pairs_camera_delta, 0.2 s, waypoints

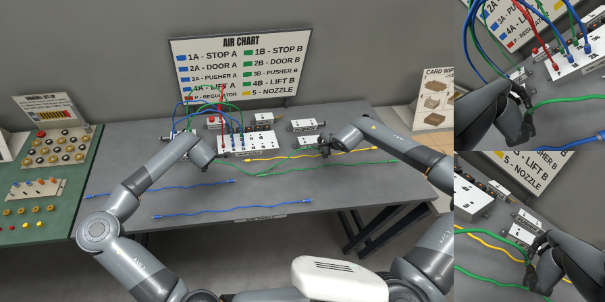R 397 5 1003, 6 64 76, 11 -76 64, 0, tips 16 35 108, 25 58 109, 6 45 63, -13 42 57. L -98 59 975, 1 64 76, 36 71 -60, 0, tips 16 -34 107, 25 -57 109, 6 -45 63, -14 -43 56. Base. Camera 854, -3 -64 -77

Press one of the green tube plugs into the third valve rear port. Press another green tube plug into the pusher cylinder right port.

R: position x=-16 y=-1 z=-17 rotation rx=+1.2 ry=-7.1 rz=+9.0 grip=-1 thumb thumb_x=+4 thumb_y=+22 thumb_z=-14 index index_x=-2 index_y=-21 index_z=-16 middle middle_x=+0 middle_y=+0 middle_z=+0 ring ring_x=+0 ring_y=+0 ring_z=+0 | L: position x=+23 y=+3 z=-23 rotation rx=+5.2 ry=+3.4 rz=-11.8 grip=-1 thumb thumb_x=+5 thumb_y=-17 thumb_z=-8 index index_x=-1 index_y=+16 index_z=-12 middle middle_x=+0 middle_y=+0 middle_z=+0 ring ring_x=+0 ring_y=+0 ring_z=+0 | base forward=+0 left=+0 turn_left=+0.0
